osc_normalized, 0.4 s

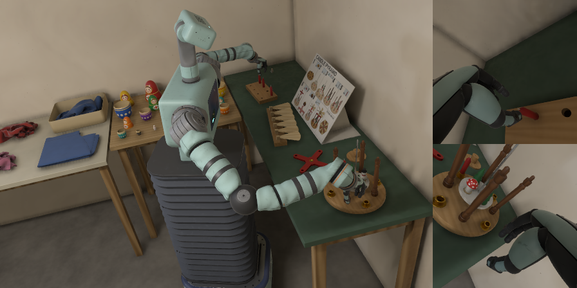R 574 -272 943, 0 0 -100, 72 70 0, 35, tips 12 15 104, 18 63 106, 4 63 105. L 205 791 921, 3 3 -100, -58 -82 -4, 18, tips 13 -18 104, 13 -60 106, 5 -37 62. Base. Camera 417 -1263 1897, -22 79 -57, 97 16 -16

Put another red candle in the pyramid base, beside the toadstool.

[0.000, 0.000, 0.000, 0.000, 0.000, 0.000, 0.13, 0.000, 0.000, 0.000, 0.000, 0.000, 0.000, 0.000, 0.000, 0.000, -0.017, 0.041, -0.033, 0.000, 0.000, 0.000, 0.56, 0.000, 0.000, 0.000, 0.000, 0.000, 0.000, 0.000, 0.000, 0.000, 0.000, 0.000, 0.000]
